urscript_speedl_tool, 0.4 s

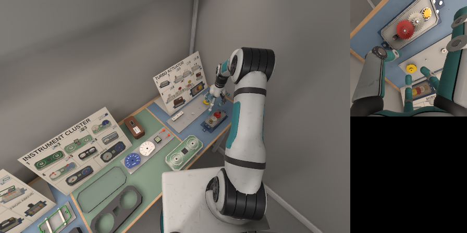R 264 795 664, 0 100 -2, -72 2 69, 61, tips 0 -38 147, 112 -36 129, 23 31 147, -23 31 146, -111 -36 131. Camera 1763, 0 83 56, 100 0 0

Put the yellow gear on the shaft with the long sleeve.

speedl(in_tool([-0.085, 0.160, 0.113, -0.01, -0.02, 0.06]), a=5)
rq_move(156)
set_thumb([0.000, 0.000, 0.000])
set_index([0.000, 0.000, 0.000])
set_middle([0.000, 0.000, 0.000])
set_ring([0.000, 0.000, 0.000])
set_little([0.000, 0.000, 0.000])
